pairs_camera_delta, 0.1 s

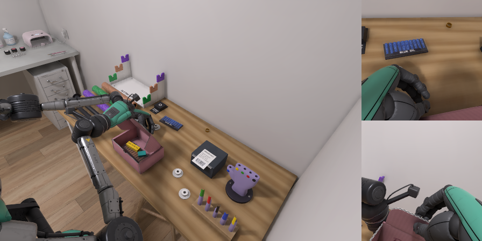R -214 -24 819, 18 19 97, 58 -81 5, 0, tips 15 41 124, 24 54 125, 7 54 125, -10 40 61, -21 40 55. L -154 59 996, 30 95 8, -56 25 -79, 0, tips 17 -43 123, 24 -59 125, 6 -50 125, -10 -41 61, -22 -41 55. Base. Camera 761, 5 -75 -66

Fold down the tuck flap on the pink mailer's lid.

R: position x=+0 y=+1 z=+0 rotation rx=+0.5 ry=+0.1 rz=-0.1 thumb thumb_x=+2 thumb_y=+16 thumb_z=-7 index index_x=-2 index_y=-9 index_z=-4 middle middle_x=-1 middle_y=-9 middle_z=-5 ring ring_x=+0 ring_y=+0 ring_z=-2 little little_x=+0 little_y=+0 little_z=-1 | L: position x=+0 y=+0 z=+0 thumb thumb_x=-1 thumb_y=-1 thumb_z=+0 index index_x=+0 index_y=+0 index_z=+0 middle middle_x=+0 middle_y=+1 middle_z=+0 ring ring_x=+0 ring_y=+0 ring_z=+0 little little_x=+0 little_y=+0 little_z=+0 | base forward=+0 left=+0 turn_left=+0.0
